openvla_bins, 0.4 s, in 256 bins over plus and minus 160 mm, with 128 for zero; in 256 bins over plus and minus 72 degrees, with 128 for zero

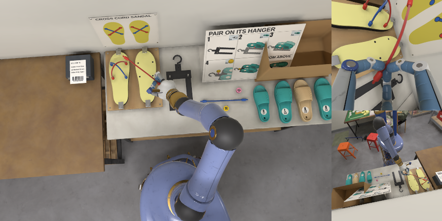R -44 -140 1315, -46 -50 73, 64 -76 -11, 3, tips 0 -13 133, 6 5 132, -7 5 132. Base. Camera 2160, -1 -18 -98

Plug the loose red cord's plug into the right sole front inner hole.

76 83 145 159 104 132 0 128 128 128 128 128 128 127 128 129 128 128 128
